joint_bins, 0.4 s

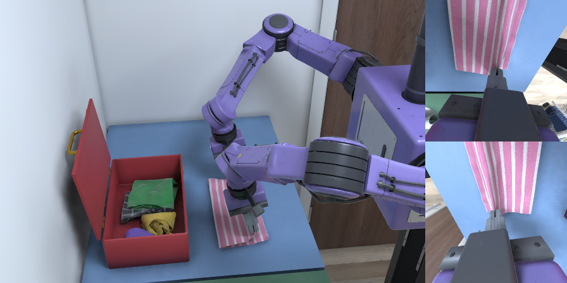R joints 112 46 56 109 -44 -92 -13, 433 -196 54, -21 -2 -98, 97 7 -21, 2. L joints 120 13 50 101 -29 -71 -5, 413 32 53, -21 -1 -98, -97 -7 21, 2. Torso joints 671. Base. Camera 560 856 890, -5 -82 -57, -100 7 -2

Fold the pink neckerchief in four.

119 131 128 132 111 139 127 6 123 125 123 131 115 143 128 5 128 128 128 128
